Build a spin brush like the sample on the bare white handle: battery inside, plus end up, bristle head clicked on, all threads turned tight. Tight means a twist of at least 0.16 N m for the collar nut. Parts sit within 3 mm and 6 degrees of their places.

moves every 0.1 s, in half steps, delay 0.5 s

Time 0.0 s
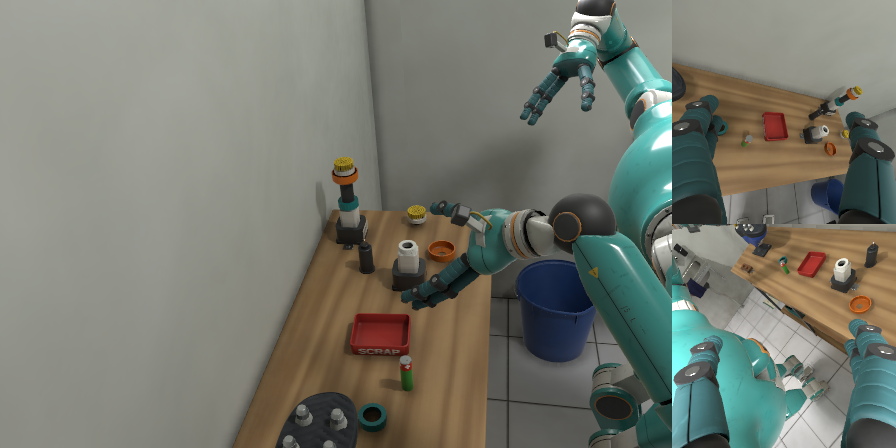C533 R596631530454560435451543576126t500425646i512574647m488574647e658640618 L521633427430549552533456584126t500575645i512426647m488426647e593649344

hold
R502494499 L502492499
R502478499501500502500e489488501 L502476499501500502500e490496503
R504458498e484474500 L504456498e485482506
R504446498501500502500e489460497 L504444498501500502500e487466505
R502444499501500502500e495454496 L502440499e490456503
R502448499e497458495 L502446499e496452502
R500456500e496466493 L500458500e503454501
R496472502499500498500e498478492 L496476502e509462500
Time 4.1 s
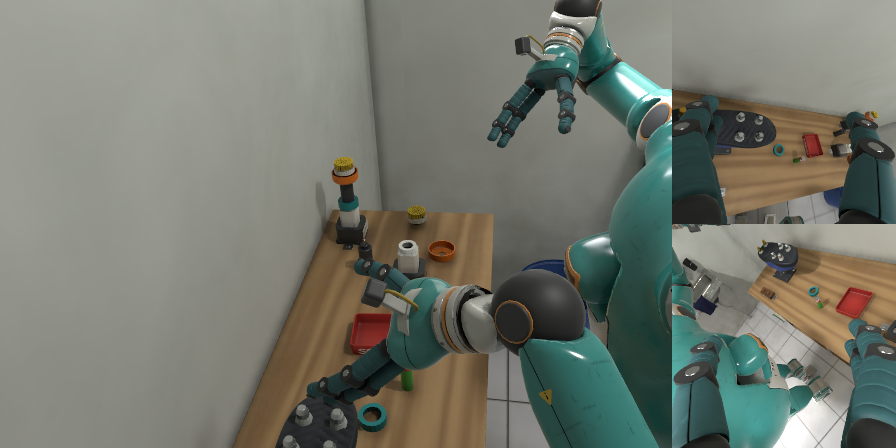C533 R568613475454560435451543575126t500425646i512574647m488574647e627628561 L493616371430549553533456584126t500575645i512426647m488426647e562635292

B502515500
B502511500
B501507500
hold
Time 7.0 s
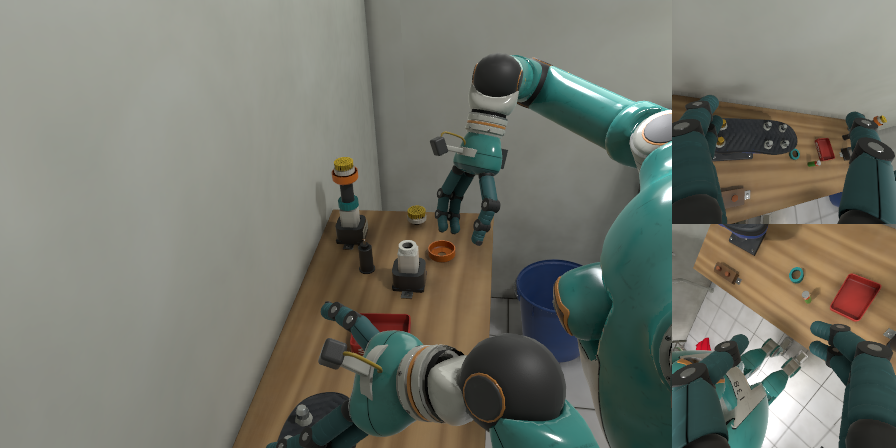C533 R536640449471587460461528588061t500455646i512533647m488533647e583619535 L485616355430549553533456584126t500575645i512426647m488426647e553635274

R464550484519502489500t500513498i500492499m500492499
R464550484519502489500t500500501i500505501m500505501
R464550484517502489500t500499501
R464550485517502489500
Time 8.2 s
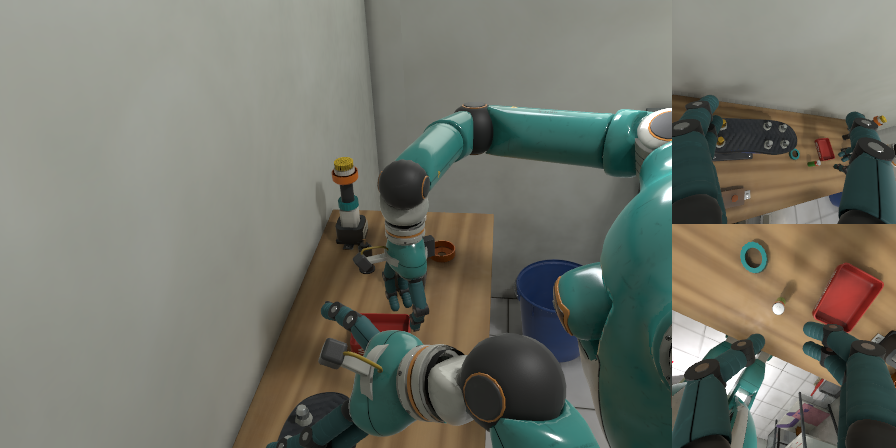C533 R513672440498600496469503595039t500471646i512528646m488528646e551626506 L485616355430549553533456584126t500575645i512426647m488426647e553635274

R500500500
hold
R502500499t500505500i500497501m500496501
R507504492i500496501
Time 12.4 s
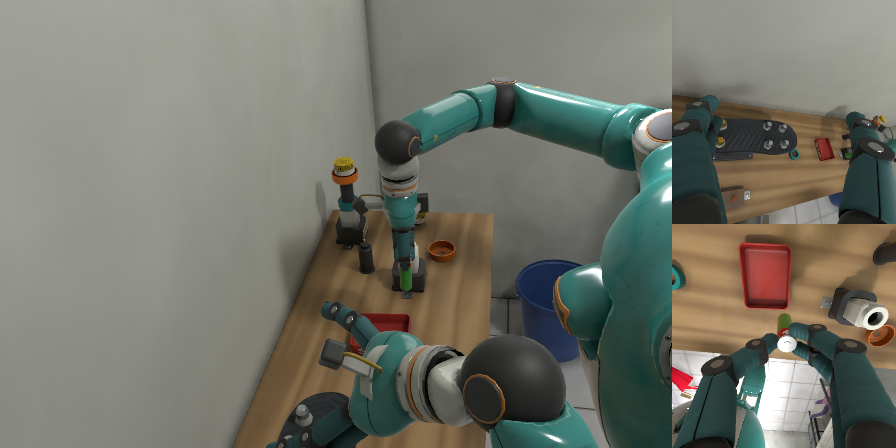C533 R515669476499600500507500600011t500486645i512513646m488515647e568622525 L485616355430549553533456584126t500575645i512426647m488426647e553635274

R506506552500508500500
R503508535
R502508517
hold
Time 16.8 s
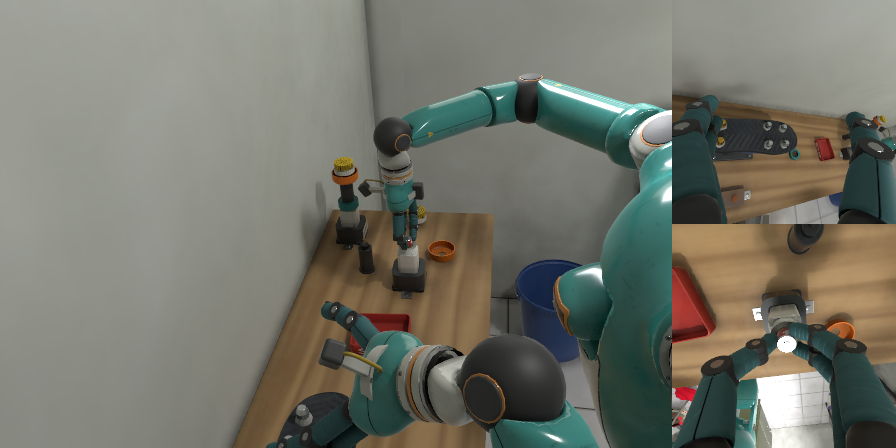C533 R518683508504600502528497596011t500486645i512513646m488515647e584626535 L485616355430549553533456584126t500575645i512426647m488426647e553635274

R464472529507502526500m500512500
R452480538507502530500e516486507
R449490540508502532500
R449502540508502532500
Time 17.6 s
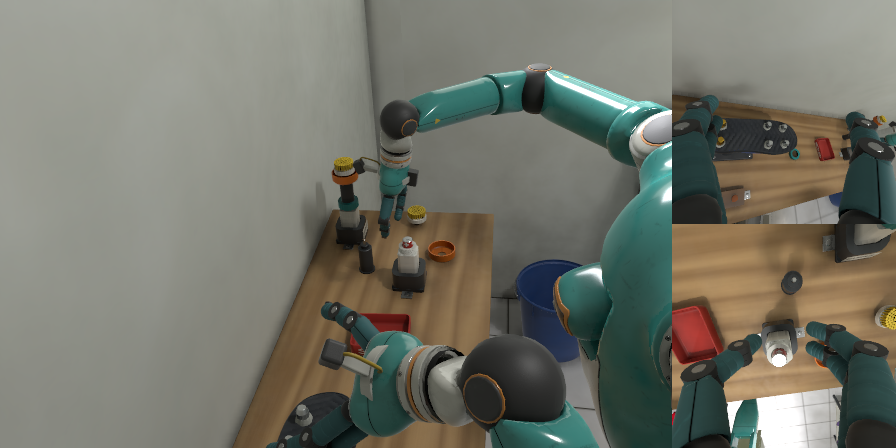C533 R509675514483598508531498595046t500468646i512531646m488531647e588622537 L485616355430549553533456584126t500575645i512426647m488426647e553635274

R496526505
R498514501499500503500
R500506500
hold
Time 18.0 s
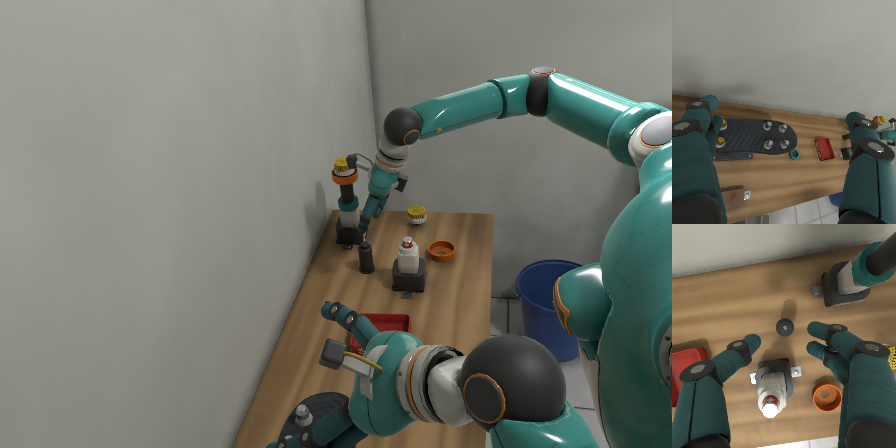C533 R499678522463592514533499594048t500467646i512532646m488532647e591624538 L485616355430549553533456584126t500575645i512426647m488426647e553635274

hold
R500514500t500505500i500495500m500495500
R499528498
R498544496
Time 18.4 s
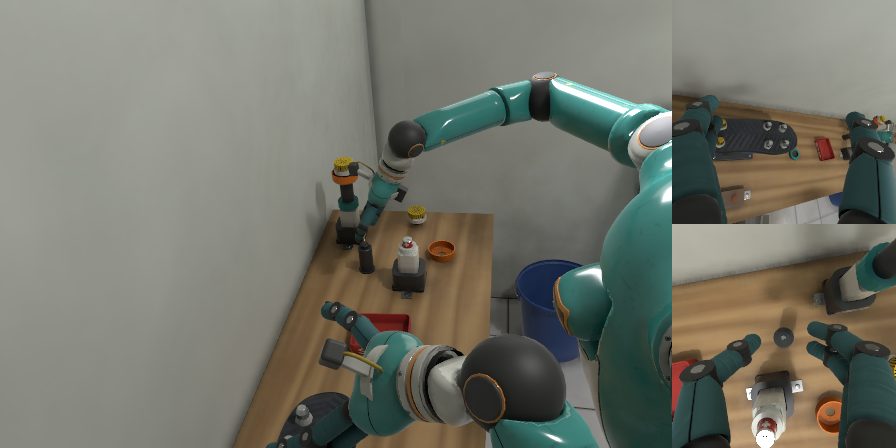C533 R497682523458589515534500594048t500467646i512532646m488532647e592627539 L485616355430549553533456584126t500575645i512426647m488426647e553635274

R497552499501500502500t500504499m500497499
R499550498t500501500i500500501m500499500
R499542498i500499500
R499530498
R500522500
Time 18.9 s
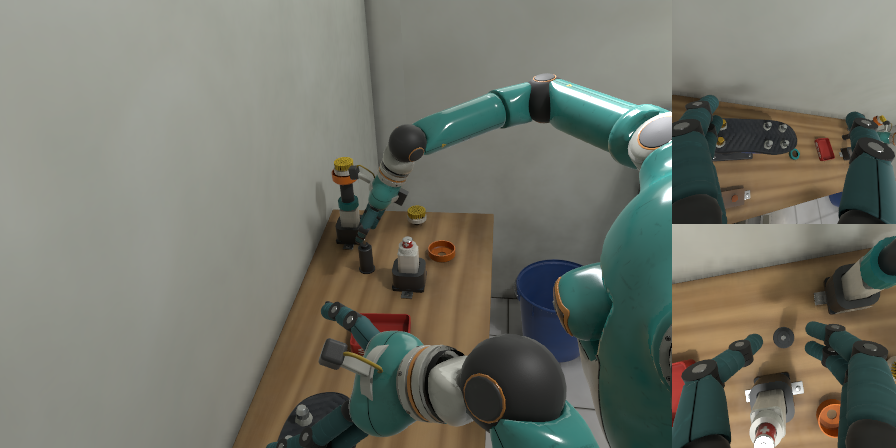C533 R497685522458589515534500594042t500470646i512529646m488529647e592629539 L485616355430549553533456584126t500575645i512426647m488426647e553635274

hold
hold
hold
hold
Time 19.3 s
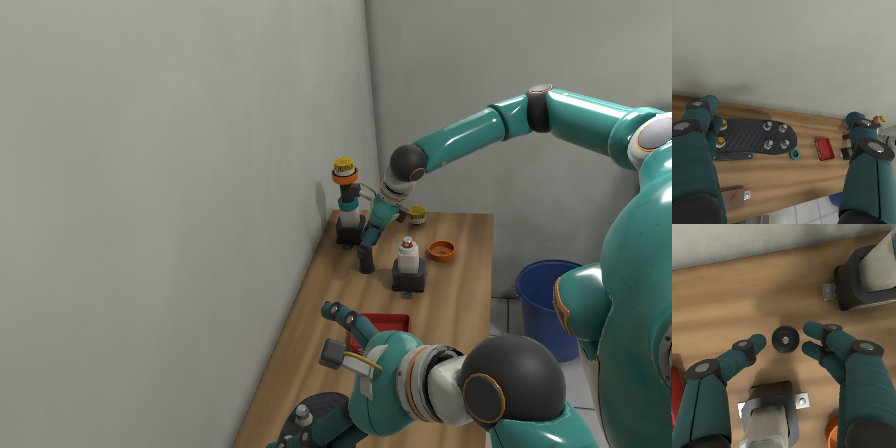C533 R496695522457589515534500594037t500472645i512527647m488527647e592634538 L485616355430549553533456584126t500575645i512426647m488426647e553635274

R500500500t500504500i500496500m500496500
Rt500505500i500495500m500495500
Rt500505500m500495500
Rt500505500i500495500m500495500
Rt500505500i500495500m500495500
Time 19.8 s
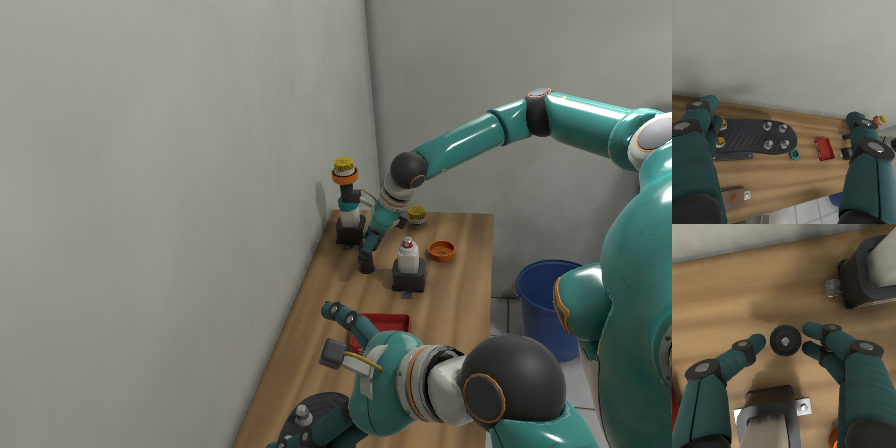C533 R497698522457589515534500594037t500472646i512527646m488527647e591635538 L485616355430549553533456584126t500575645i512426647m488426647e553635274

Rt500505500i500495500m500495500
Rt500503499i500498499m500498499
Rt500508497i500495498m500494498
Rt500512495i500491497m500491497
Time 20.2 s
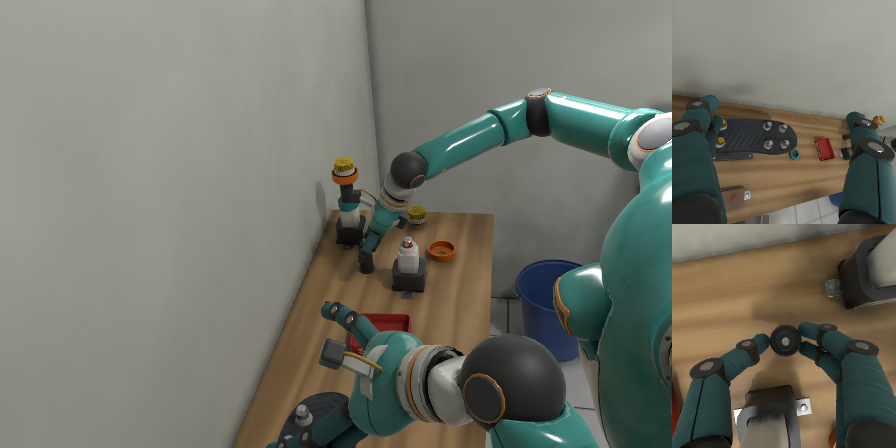C533 R496698522457589515534500594028t500477645i512522646m488522647e591635538 L485616355430549553533456584126t500575645i512426647m488426647e553635274

Rt500513495m500490497
R500496500t500513495i500490497m500489496
R500476500
R500450500500502500500
R502422499501504497500i500490497
R507406496500504496500
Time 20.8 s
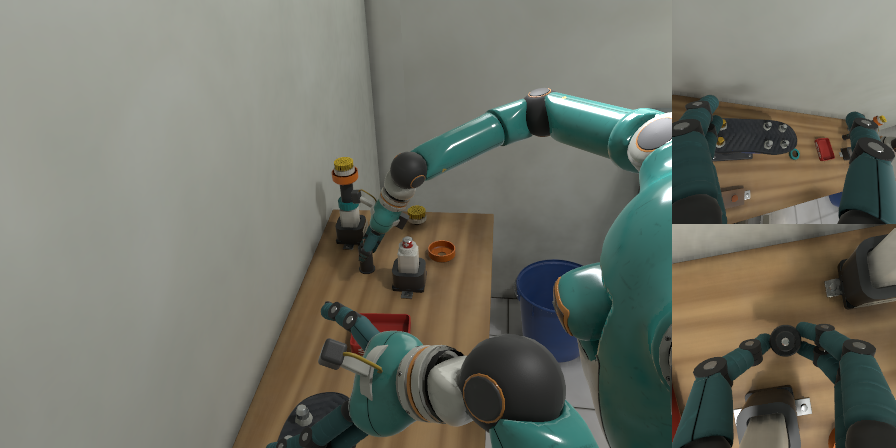C533 R497698522457589515534500594023t500480645i512520646m488520647e591635538 L485616355430549553533456584126t500575645i512426647m488426647e553635274

R515398490497504495500
R525400486497506495500
R540410478497506495500
R556426469
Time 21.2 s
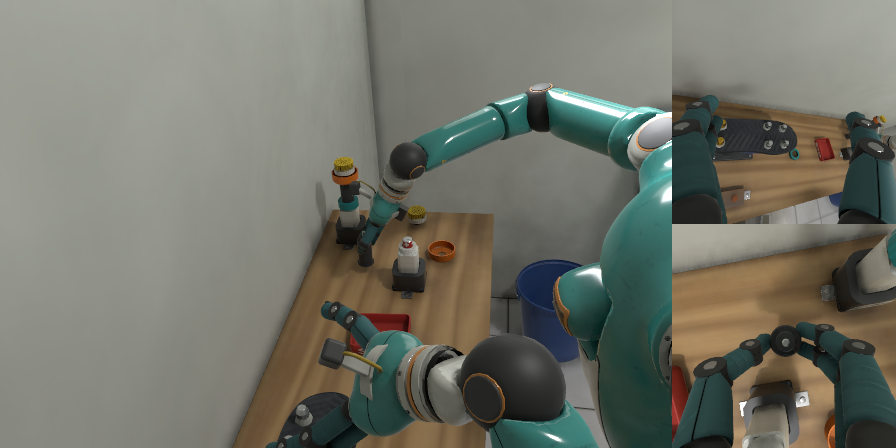C533 R497691522458589516535500594022t500480645i512520646m488520646e592633538 L485616355430549553533456584126t500575645i512426647m488426647e553635274

R570452461498504496500e537460509
R579480457499504494500
R572504460499504494500
R558524468498504496500
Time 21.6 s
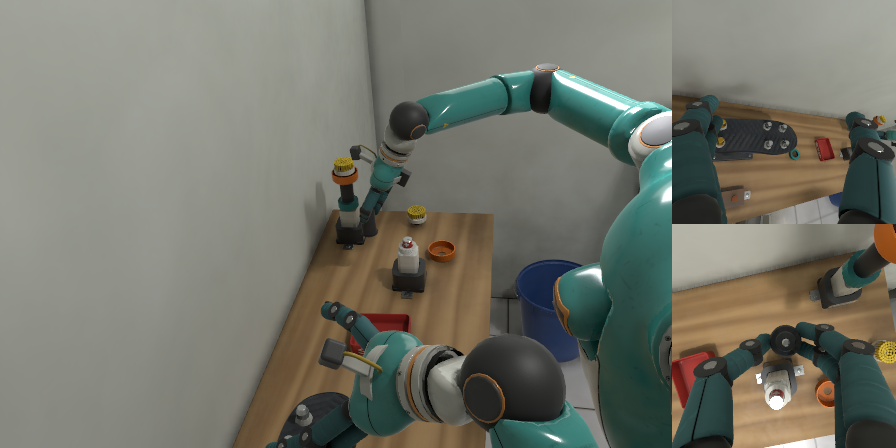C533 R501670520461591516538500593022t500480645i512520646m488520646e592623539 L485616355430549553533456584126t500575645i512426647m488426647e553635274

R537528480
R519524489
R509514495499500498500
hold
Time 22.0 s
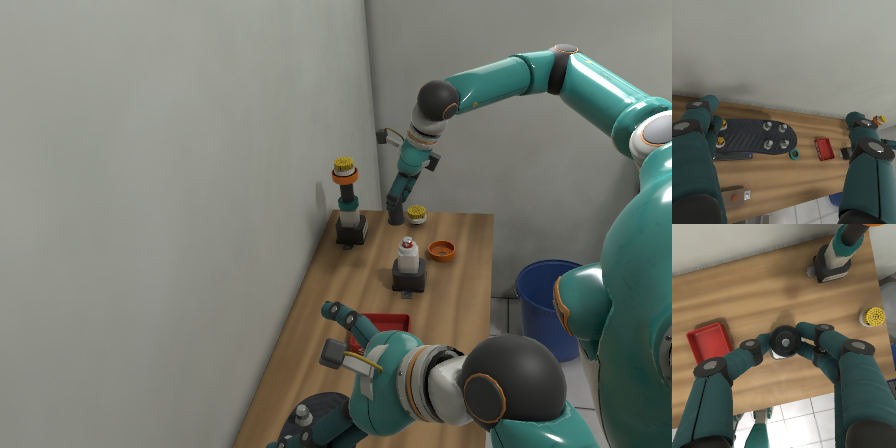C533 R516661511464592517540499592022t500480645i512520646m488520646e600615541 L485616355430549553533456584126t500575645i512426647m488426647e553635274

hold
hold
R498500501
R494500501501500502500
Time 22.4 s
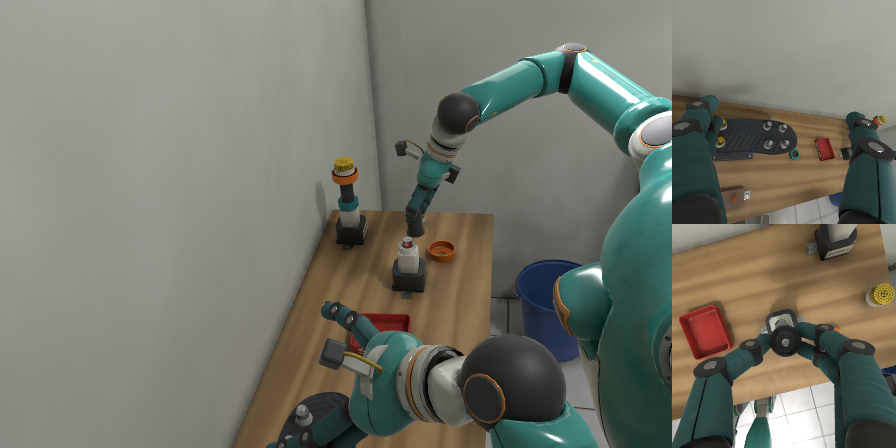C533 R523667507465592516542500591022t500480645i512520646m488520646e604615542 L485616355430549553533456584126t500575645i512426647m488426647e553635274

R489500501502500504500
R488500500505500504500
R488502500
R489502501502500504500
R490504503502500504500
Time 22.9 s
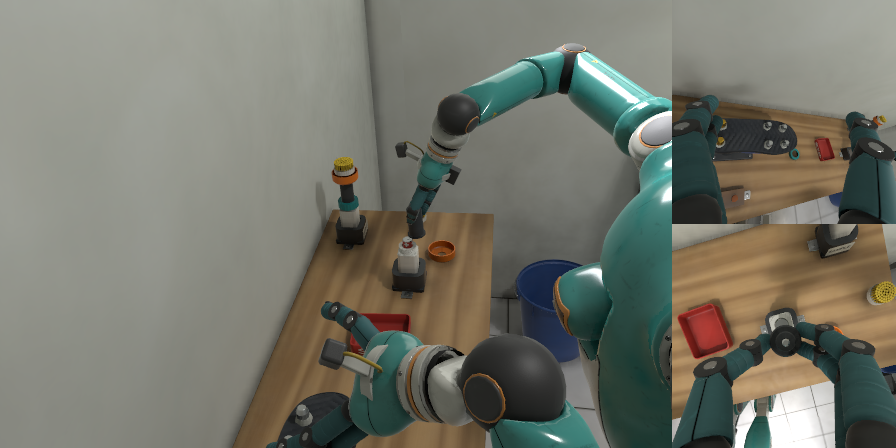C533 R523667508466592516542500591022t500480645i512520646m488520646e604616542 L485616355430549553533456584126t500575645i512426647m488426647e553635274

R494506501502500504500
R495508498
R497510499
R500510500
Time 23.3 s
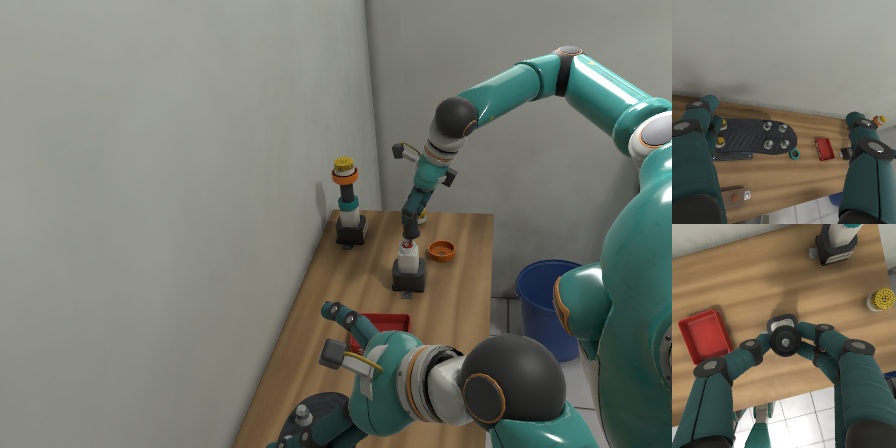C533 R521667508463591518542499591022t500480645i512520646m488520646e602617542 L485616355430549553533456584126t500575645i512426647m488426647e553635274

R502510499
R500510500
R500510500
R500510500
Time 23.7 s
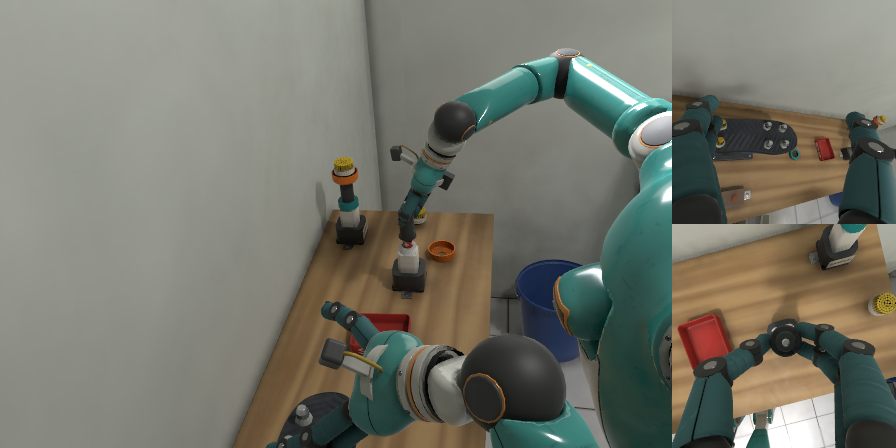C533 R519669508462590519542499591022t500480645i512520646m488520646e602618542 L485616355430549553533456584126t500575645i512426647m488426647e553635274

R500512500
R500512500
R500510500
R500510500
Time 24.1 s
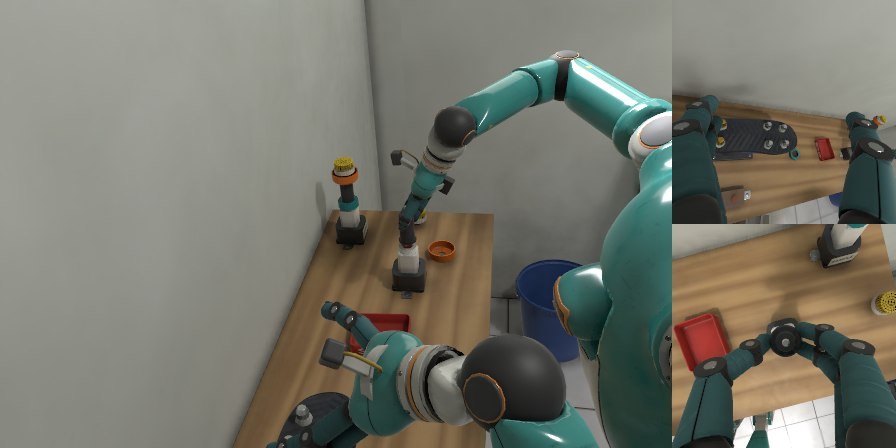C533 R519671508462590519542499591022t500480645i512520646m488520646e602619542 L485616355430549553533456584126t500575645i512426647m488426647e553635274

R500510500
R502510499
R500500500
hold
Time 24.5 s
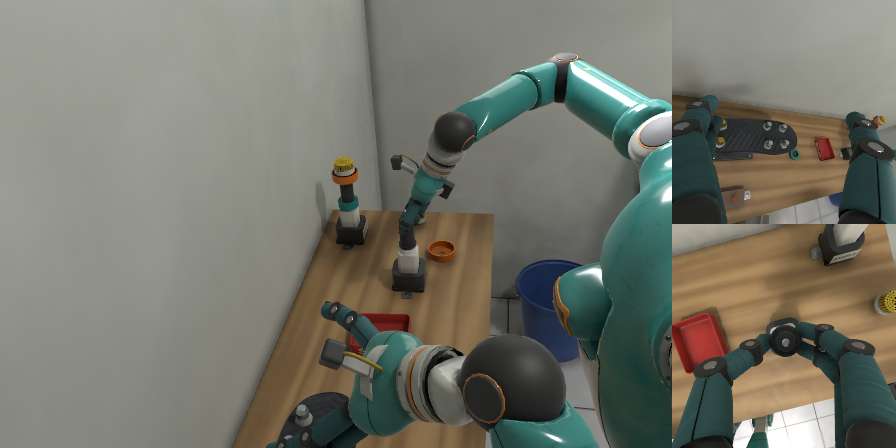C533 R519673508462590519542499591022t500480645i512520646m488520646e602620542 L485616355430549553533456584126t500575645i512426647m488426647e553635274

hold
hold
hold
hold
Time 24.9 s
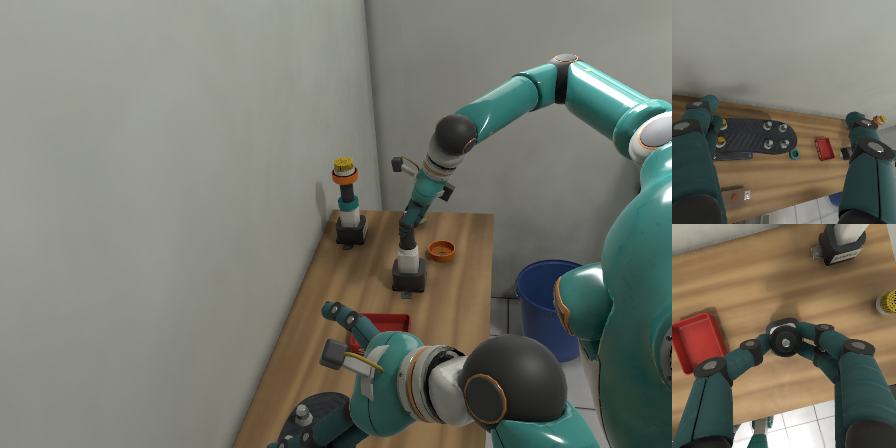C533 R519674508461590519542499591022t500481645i512520646m488520646e602620542 L485616355430549553533456584126t500575645i512426647m488426647e553635274

R500500500t500508498i500493498m500493498
R500498500t500502500i500498500m500498500
R500496500t500499500i500501500m500501500
R500492500t500498500i500503500m500502500
R500474500502498499500t500497499i500504499m500504499
R499452498503494496500t500495500i500505500m500505500
R497424490502490492500t500486500i500513500m500513500
R492408477500484488500t500483500i500516500m500516500
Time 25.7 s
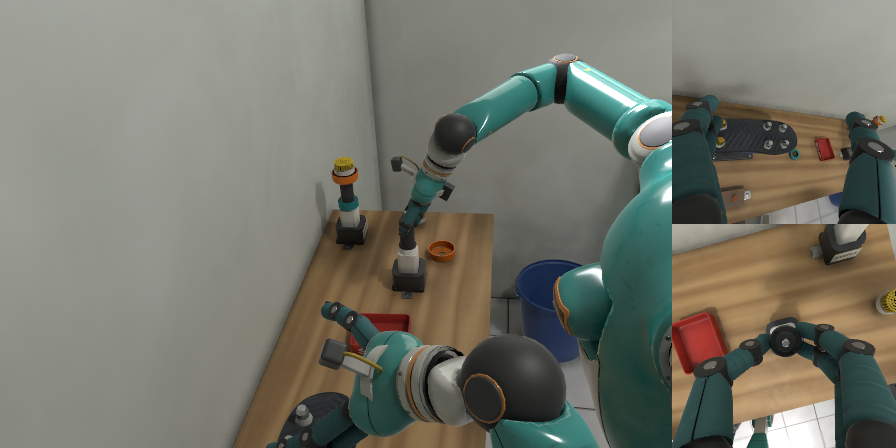C533 R519674508462590519542499591023t500480645i512520647m488520646e601620542 L485616355430549553533456584126t500575645i512426647m488426647e553635274

R483418448501482486500
R475442422501482486500m500508500
R470476405501480486500t500497500
R469502398501480486500
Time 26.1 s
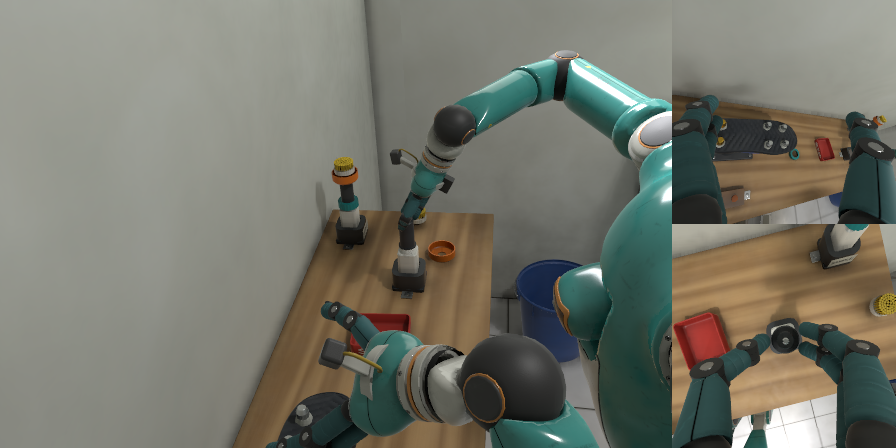C533 R519668508462591519540497592031t500476645i512524646m488524646e601618541 L485616355430549553533456584126t500575645i512426647m488426647e553635274

R472524399501480486500
R473534401499482487500e418512442
R472544404498482488500
R472548404498480488500
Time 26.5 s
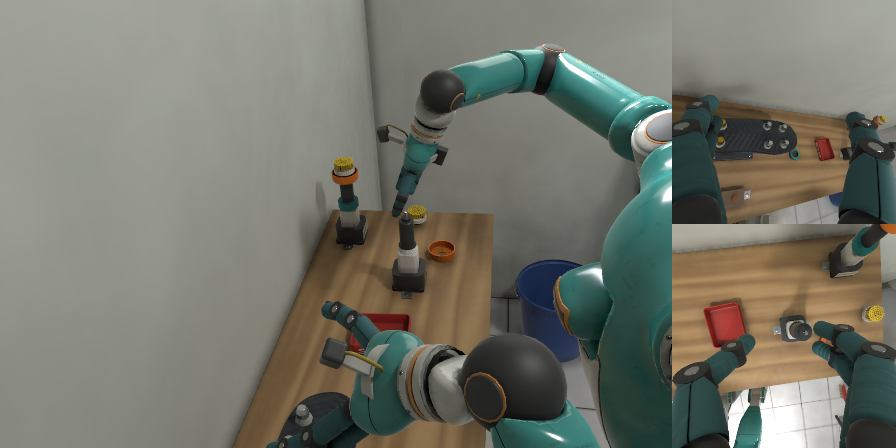C533 R516652497468594516528493596061t500460645i512539646m488538646e589613537 L485616355430549553533456584126t500575645i512426647m488426647e553635274

R474554407498480488500
R473554410498480488500
R474558412498480488500
R475560413497478490500
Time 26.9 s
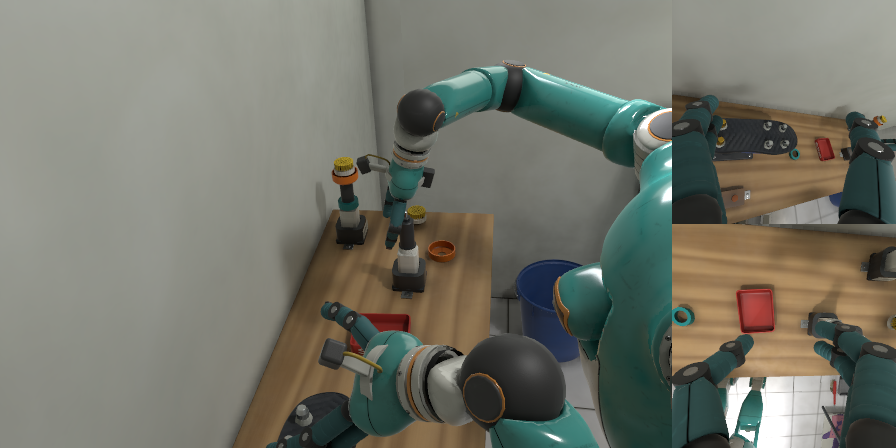C533 R510655476477597512512491599063t500459645i512539646m488540646e569615526 L485616355430549553533456584126t500575645i512426647m488426647e553635274

R475562413497478490500
R476564415496480489500
R477566417494480489500
R477568421495480491500
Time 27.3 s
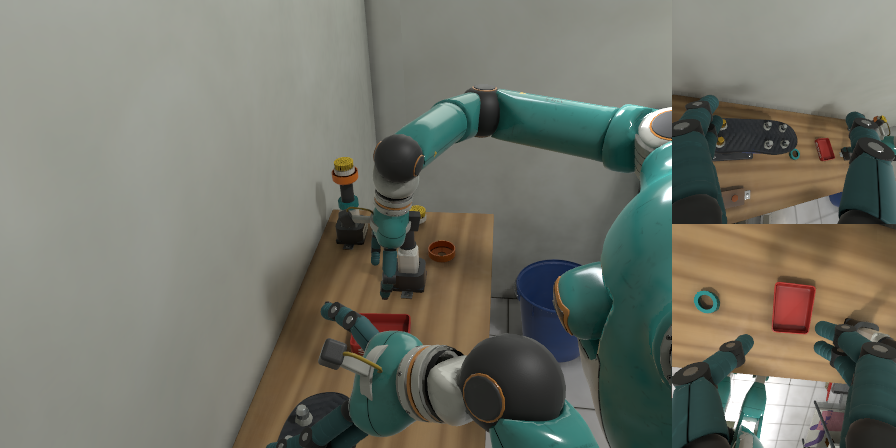C533 R504666456485599508497492600063t500459645i512539646m488540646e555621512 L485616355430549553533456584126t500575645i512426647m488426647e553635274

R480562431496484493500
R485552444497490495500
R491538464
R495528478498498501500
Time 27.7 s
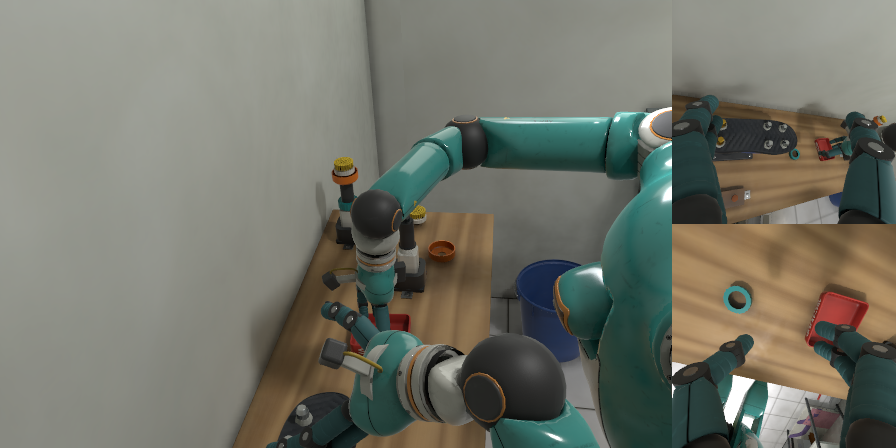C533 R499680437493600504481495598063t500459645i512539646m488540646e546628495 L485616355430549553533456584126t500575645i512426647m488426647e553635274

R496514489
R498504496
hold
hold
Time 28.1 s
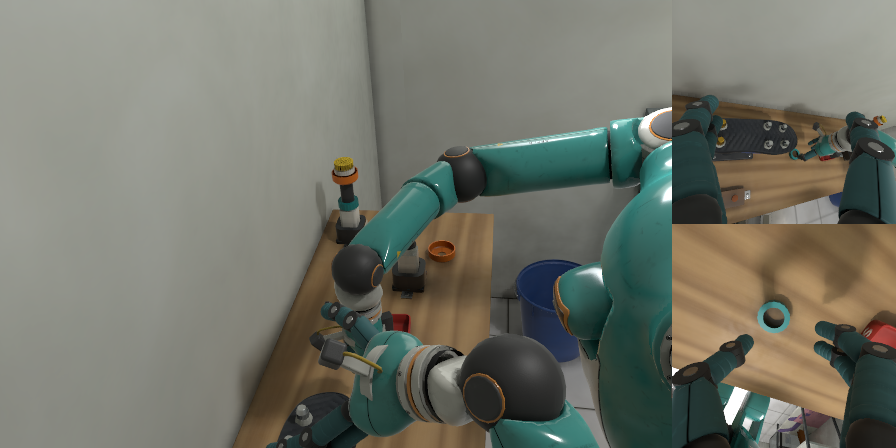C533 R495693422500600501469499595063t500459645i512539646m488540646e541634480 L485616355430549553533456584126t500575645i512426647m488426647e553635274

R501514502t500504500i500496500m500496500
R501530502i500497500m500497500
R503538501t500503500m500497500
R503538501t500504500i500497500m500497500
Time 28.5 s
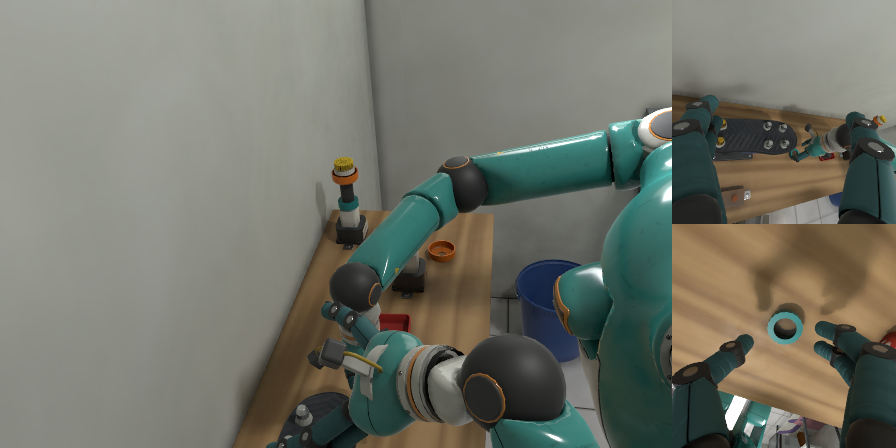C533 R494697418500600500469500595063t500459645i512539646m488540646e541636477 L485616355430549553533456584126t500575645i512426647m488426647e553635274

R503532501500502500500t500509499i500493500m500493500
R503522501t500503500i500498500m500498500
R501512502t500498500i500501500m500501500
hold
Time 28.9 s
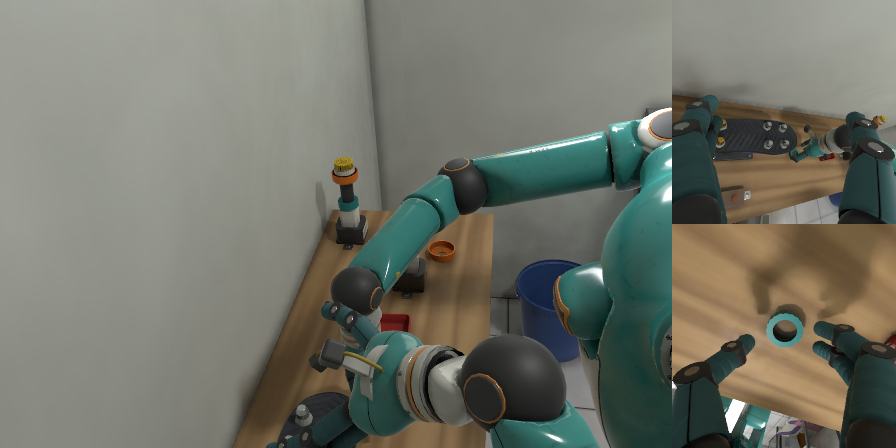C533 R494700419499600500469500595059t500462645i512537646m488538647e541638477 L485616355430549553533456584126t500575645i512426647m488426647e553635274

R500500500
hold
Rt500504500i500496500m500496500
Rm500495500
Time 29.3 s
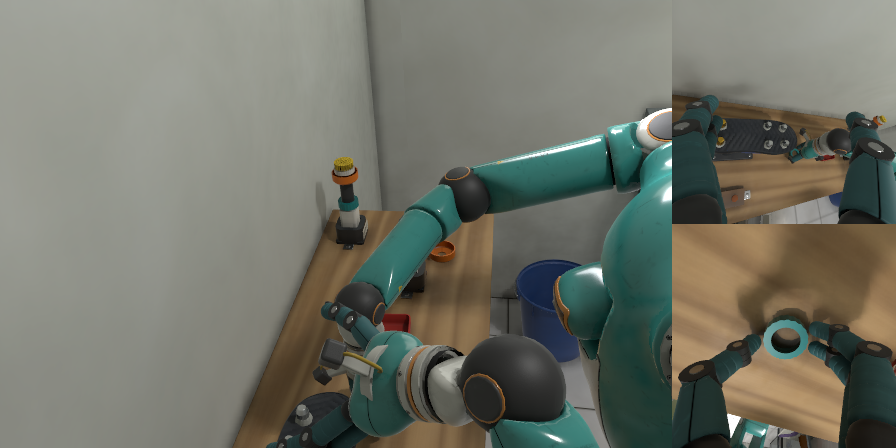C533 R495706419500600500470500595048t500468645i512533646m488533647e542641476 L485616355430549553533456584126t500575645i512426647m488426647e553635274

Rt500505500i500495500m500495500
Rt500505500i500495500m500495500
Rt500505500i500495500m500495500
Rt500505500i500495500m500495500
Rt500501500i500500501m500499500
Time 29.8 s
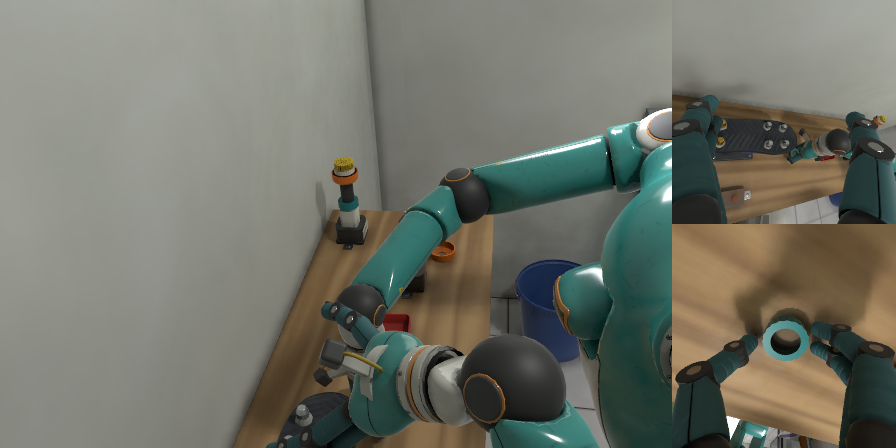C533 R495707419500600500470500595054t500464645i512535646m488535647e542642476 L485616355430549553533456584126t500575645i512426647m488426647e553635274

Rt500506499i500496499m500495499
Rt500512497i500492498m500491498
Rt500516495i500488497m500487497
R501496502
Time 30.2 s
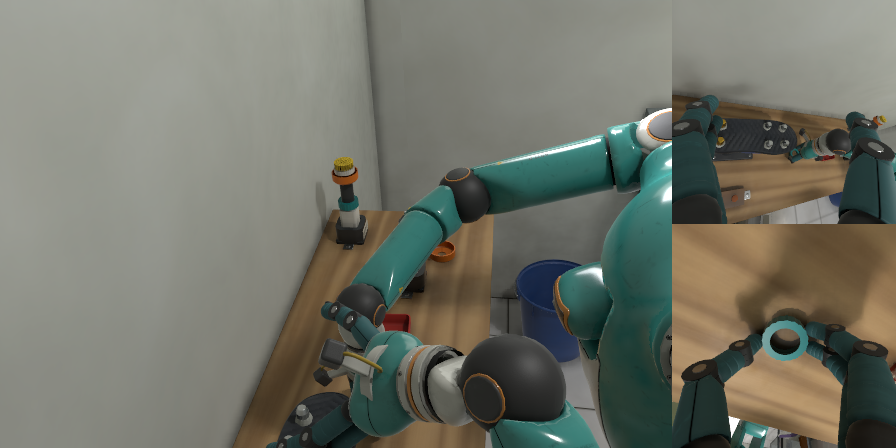C533 R495707419500600500470500595042t500470646i512529647m488530647e542641476 L485616355430549553533456584126t500575645i512426647m488426647e553635274

R501480511500496500500t500516495i500488497m500486496
R505458525500490500500t500515496
R514442550499478498500
R520436573499468498500m500487497
R522434586499462498500
R523436588501462497500
R523438588501462497500
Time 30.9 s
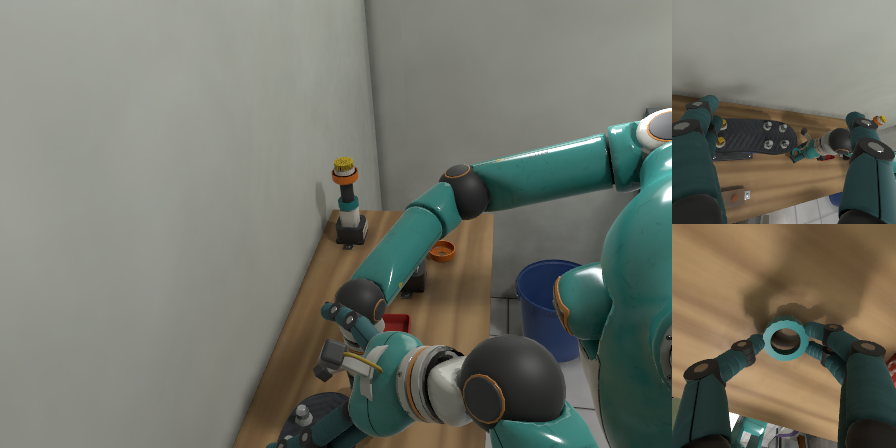C533 R495704420499600500468500595040t500472645i512528646m488529647e542641478 L485616355430549553533456584126t500575645i512426647m488426647e553635274

R523440588501462497500
R525440591500462500500
R525442591500462500500
R523444592501462497500
